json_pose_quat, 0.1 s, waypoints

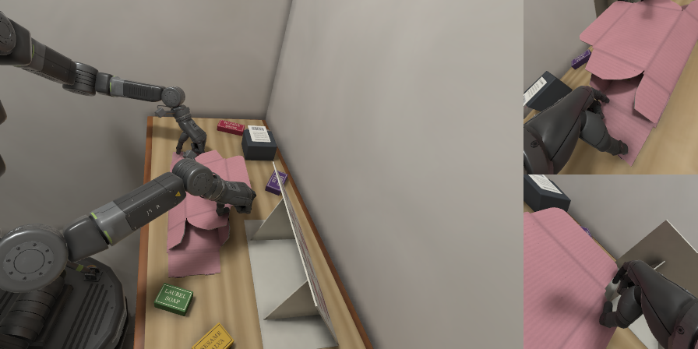R 631 77 104, 15 7 -99, 89 42 17, 23, tips 16 20 106, 16 74 108, 6 44 75, -10 40 66, -22 39 60. L 457 383 27, -7 -16 -99, -93 37 0, 63, tips 16 6 124, 15 -100 125, 6 -44 74, -10 -41 66, -21 -39 60. Base. Camera 576 -461 716, 14 75 -65, 98 -2 19
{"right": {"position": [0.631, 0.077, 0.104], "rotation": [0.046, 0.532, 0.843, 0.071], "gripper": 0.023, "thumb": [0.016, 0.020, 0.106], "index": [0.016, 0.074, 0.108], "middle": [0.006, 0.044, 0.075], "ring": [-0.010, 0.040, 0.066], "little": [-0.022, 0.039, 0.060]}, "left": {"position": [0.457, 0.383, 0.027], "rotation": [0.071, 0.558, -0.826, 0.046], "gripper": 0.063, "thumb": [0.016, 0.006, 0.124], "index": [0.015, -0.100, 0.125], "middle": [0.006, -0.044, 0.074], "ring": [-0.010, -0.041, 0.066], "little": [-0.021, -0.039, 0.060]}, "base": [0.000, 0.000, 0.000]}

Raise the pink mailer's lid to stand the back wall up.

{"right": {"position": [0.602, 0.068, 0.131], "rotation": [0.046, 0.531, 0.843, 0.072], "gripper": 0.024, "thumb": [0.017, 0.020, 0.107], "ring": [-0.010, 0.039, 0.066], "little": [-0.021, 0.039, 0.060]}, "left": {"position": [0.455, 0.382, 0.013], "rotation": [0.070, 0.555, -0.828, 0.049], "gripper": 0.048, "thumb": [0.012, -0.007, 0.126], "index": [0.014, -0.095, 0.126]}, "base": [0.000, 0.000, 0.001]}
